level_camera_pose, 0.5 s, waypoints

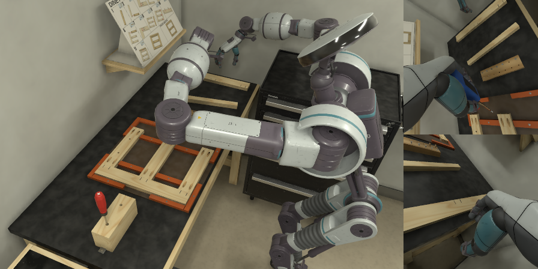R 183 1084 1859, 0 100 -1, -96 0 -28, 69, tips 21 13 153, 30 103 155, 5 103 155. L -40 896 1342, -34 89 -32, 3 -33 -95, 35, tips 22 -31 153, 29 -87 155, 6 -86 153. Base. Camera 1154, 2 66 75, 100 -3 0
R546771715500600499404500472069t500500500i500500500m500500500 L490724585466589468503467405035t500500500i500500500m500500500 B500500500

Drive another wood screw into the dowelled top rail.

L453745578453553429550450429020t501463487i501524493m501517494
